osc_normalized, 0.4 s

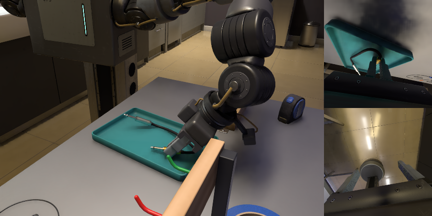R 554 -260 225, 0 0 -100, 0 -100 0, 110. L 448 501 23, -1 -61 -80, 100 0 0, 11. Camera 895 656 370, -82 -33 -47, -38 93 1

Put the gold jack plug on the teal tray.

[0.000, 0.000, 0.000, 0.000, 0.000, 0.000, -1.00, 0.001, -0.001, -0.011, 0.000, 0.000, 0.000, 1.00]
